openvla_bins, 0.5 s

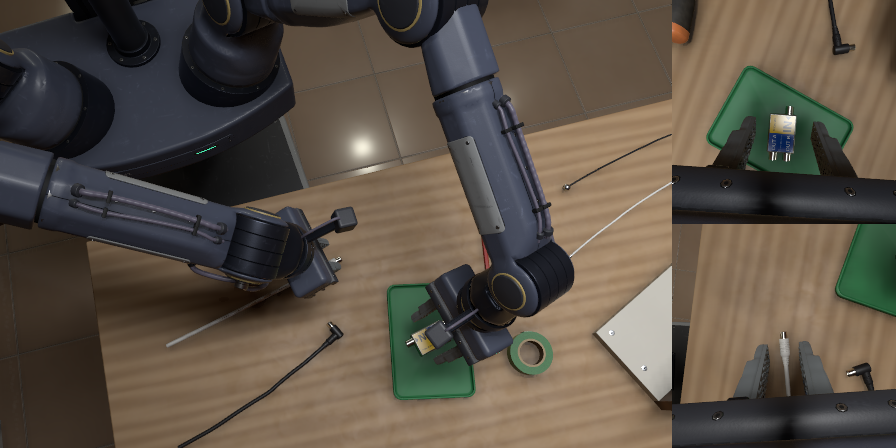R -14 47 863, 34 10 93, 45 85 -26, 28. L 133 154 822, -33 44 84, -45 -85 26, 54. Camera 913, -1 -29 -96

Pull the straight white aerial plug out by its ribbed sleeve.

128 120 101 128 128 128 66 128 120 101 128 128 128 125
